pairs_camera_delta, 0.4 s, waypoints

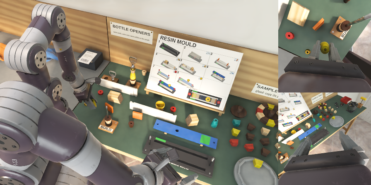R 119 212 657, 67 4 75, 60 56 -57, 94. L -231 58 1128, 30 65 70, -3 74 -68, 30. Base. Camera 961, 2 -68 -73

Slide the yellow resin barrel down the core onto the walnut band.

R: position x=+0 y=+0 z=+0 | L: position x=+49 y=-19 z=-103 rotation rx=-1.2 ry=+15.8 rz=+17.0 grip=-30
